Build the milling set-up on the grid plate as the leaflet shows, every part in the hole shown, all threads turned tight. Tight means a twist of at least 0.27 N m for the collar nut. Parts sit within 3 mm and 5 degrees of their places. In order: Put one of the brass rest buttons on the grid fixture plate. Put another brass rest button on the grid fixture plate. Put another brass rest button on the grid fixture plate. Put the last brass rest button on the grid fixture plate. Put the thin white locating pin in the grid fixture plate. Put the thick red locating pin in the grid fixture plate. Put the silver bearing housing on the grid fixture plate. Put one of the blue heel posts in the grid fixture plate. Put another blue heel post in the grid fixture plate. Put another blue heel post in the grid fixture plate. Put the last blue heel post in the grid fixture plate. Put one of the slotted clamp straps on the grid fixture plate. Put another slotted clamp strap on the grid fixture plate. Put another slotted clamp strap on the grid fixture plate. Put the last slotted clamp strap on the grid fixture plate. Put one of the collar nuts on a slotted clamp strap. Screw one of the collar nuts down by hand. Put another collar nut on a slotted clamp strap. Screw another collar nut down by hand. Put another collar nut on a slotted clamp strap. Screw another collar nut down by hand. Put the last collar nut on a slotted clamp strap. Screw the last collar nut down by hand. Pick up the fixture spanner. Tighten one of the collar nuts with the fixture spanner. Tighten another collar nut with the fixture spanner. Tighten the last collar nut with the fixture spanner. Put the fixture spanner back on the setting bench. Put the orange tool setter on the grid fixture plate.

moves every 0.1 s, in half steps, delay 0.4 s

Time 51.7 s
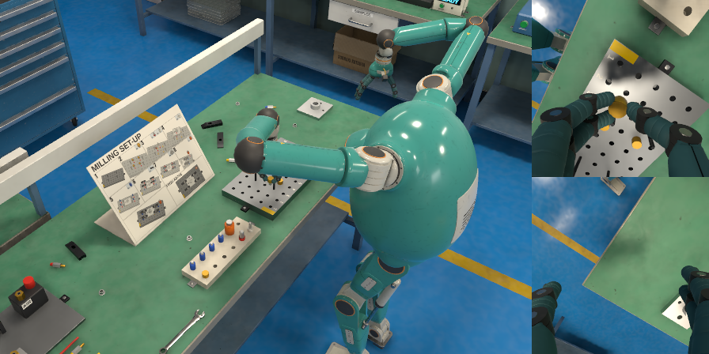C541 R607784687500600500400500495126t500425646i512574647m488574647e680712680 L503800587505600499401505510010t500514646i512486647m488487647e487719514

L550530583
L542552571
L526564545
L509562518
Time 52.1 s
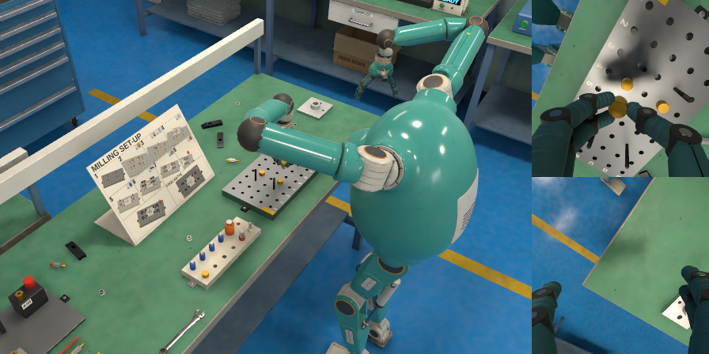C541 R607784687500600500400500495126t500425646i512574647m488574647e680712680 L515800608505600499401505510010t500514646i512486647m488487647e488720537

L501538504
L500512500
hold
L500500500
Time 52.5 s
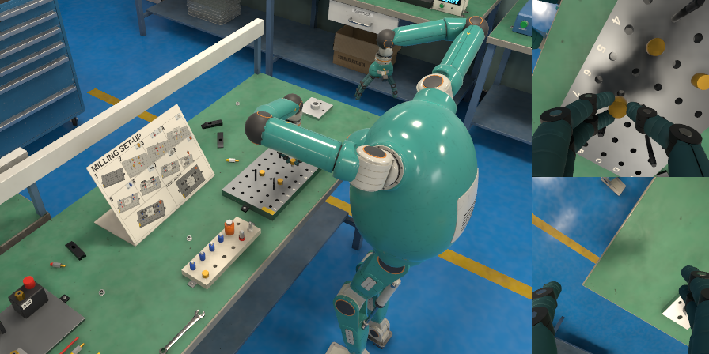C541 R607784687500600500400500495126t500425646i512574647m488574647e680712680 L523812621505600498401505509010t500514646i512486647m488487647e493728555

hold
L498502501
L498504501
L500506500
L500506500
L500506500
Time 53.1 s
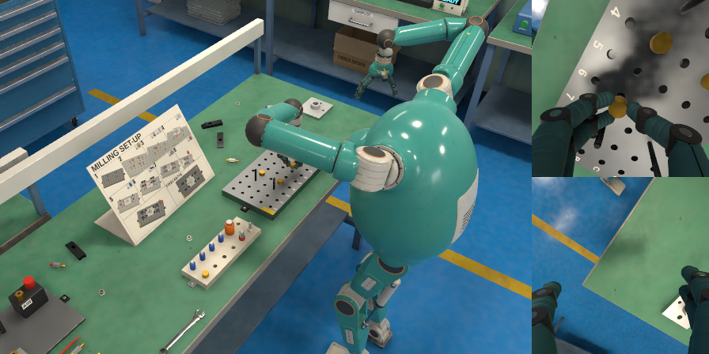C541 R607784687500600500400500495126t500425646i512574647m488574647e680712679 L523815621505600499401505509010t500514646i512486647m488487647e493731556

L500506500
L500506500
L500504500
L500504500
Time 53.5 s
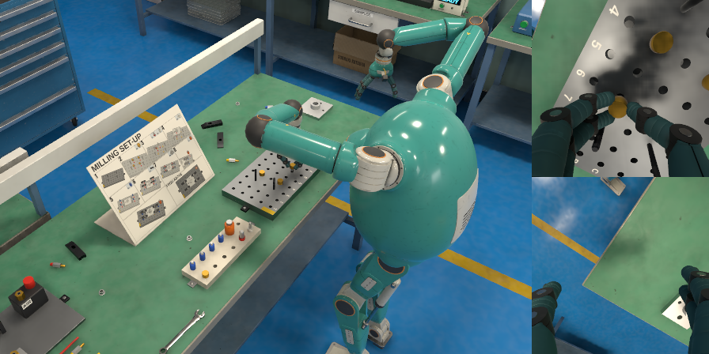C541 R607784687500600500400500495126t500425646i512574647m488574647e680712680 L523816621505600499401505509010t500514646i512486647m488487647e493732556

L500506500
L500508500
L500508500
L500508500
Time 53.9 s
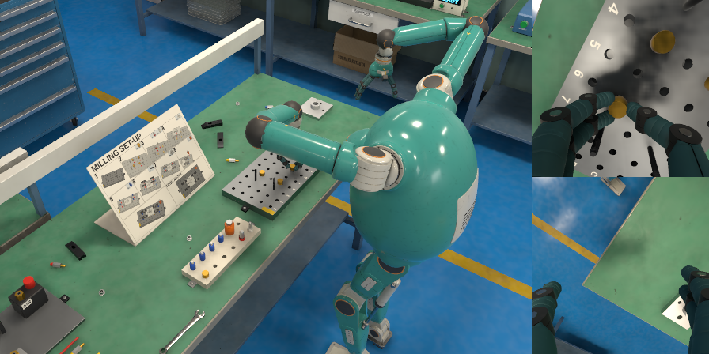C541 R607784687500600500400500495126t500425646i512574647m488574647e680712680 L523818621505600499401505509010t500514646i512486647m488487647e493732557

L500508500
L500506500
hold
L500502500
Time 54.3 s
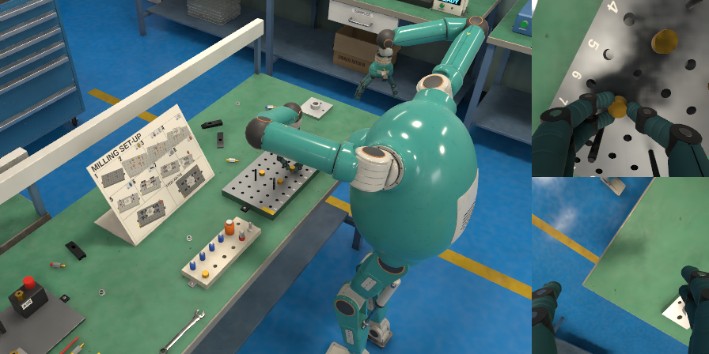C541 R607784687500600500400500495126t500425646i512574647m488574647e680712680 L523819621505600499401505509010t500514646i512486647m488487647e493733557

L500504500
hold
L500506500
L500508500
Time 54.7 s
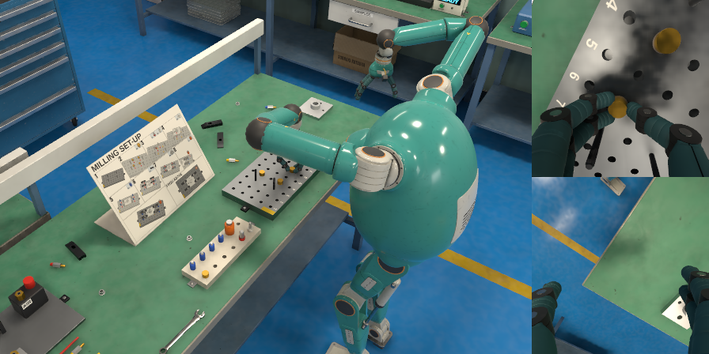C541 R607784687500600500400500495126t500425646i512574647m488574647e680712680 L523821621505600499401505509010t500514646i512486647m488487647e493734557

L500500500i500512496m500510496
hold
hold
hold
hold
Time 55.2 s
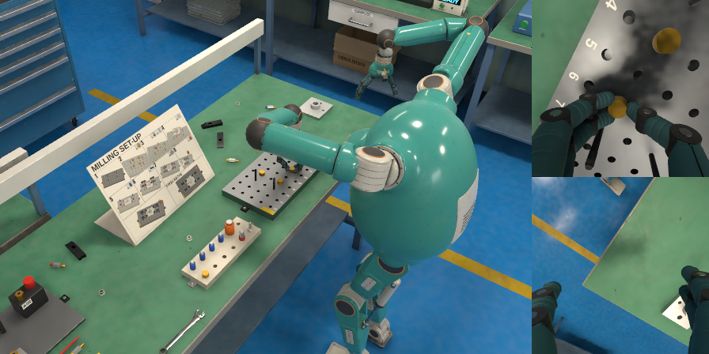C541 R607784687500600500400500495126t500425646i512574647m488574647e680712680 L522821621505600499401505509010t500514646i512486647m488487647e493734557

hold
Lt500492497i500507498m500506498
Lt500499500i500501500m500501500
Lt500501500i500499500m500499500
Lt500502500i500498500m500497500
Lt500503500i500496500m500496500
Lt500507500i500494500m500494500
Lt500511499i500491499m500491499
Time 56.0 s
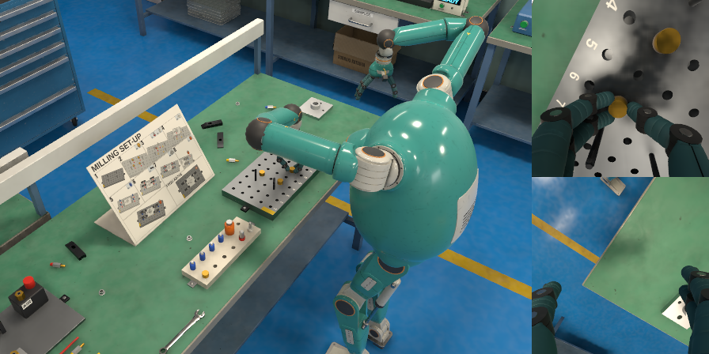C541 R607784687500600500400500495126t500425646i512574647m488574647e680712679 L522821621505600499401505509013t500516646i512484647m488486647e493734557

Lt500511499i500495499m500494499
Lt500508499m500496500
Lt500501500
Lt500498500
Lt500497501
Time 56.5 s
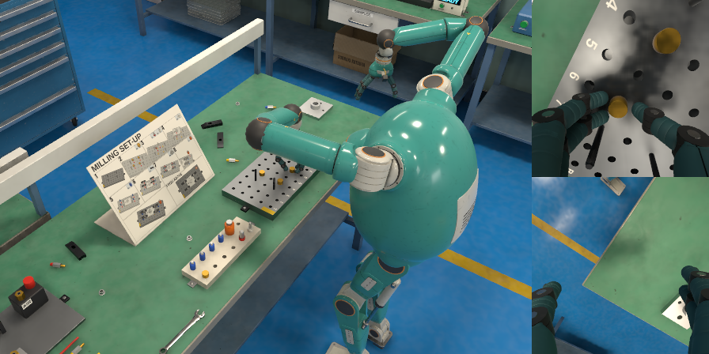C541 R607784687500600500400500495126t500425646i512574647m488574647e680712680 L522821621505600499401505509028t500523645i512477647m488479646e493734557

hold
hold
Lt500499500
L502490499
L502462499t500499500
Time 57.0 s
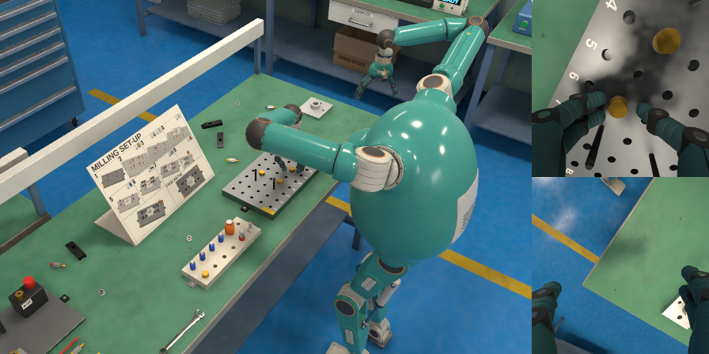C541 R607784687500600500400500495126t500425646i512574647m488574647e680712679 L522821621505600499401505509032t500526646i512476646m488476647e493734557

L496436493
L484426473
L471436450
L457462425
L449486411500500500500
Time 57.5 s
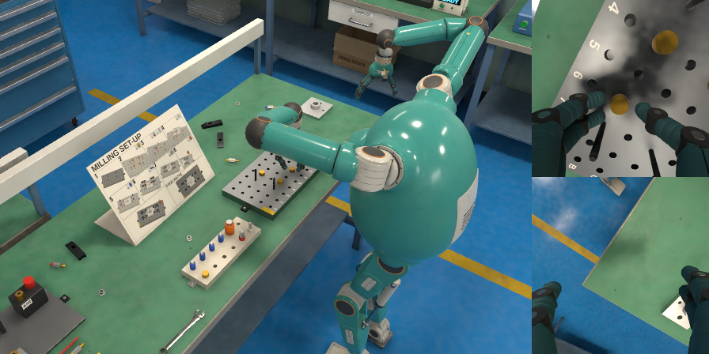C541 R607784687500600500400500495126t500425646i512574647m488574647e680712680 L523817621505600499401505509031t500525646i512476646m488476647e493732556

L446496408
L446500408
L446502408e498488401
L446500408e504488401
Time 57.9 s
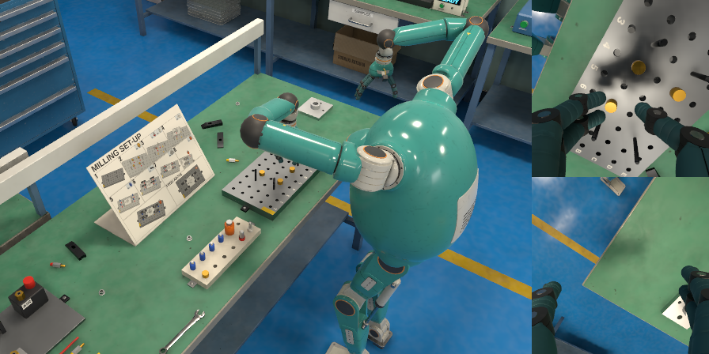C541 R607784687500600500400500495126t500425646i512574647m488574647e680712679 L516804611505600499401505509031t500524646i512476646m488476647e489724543

L446500408e510492401
L446502408e516494406
L446500410500500500500e521494410
L446502408e526494413
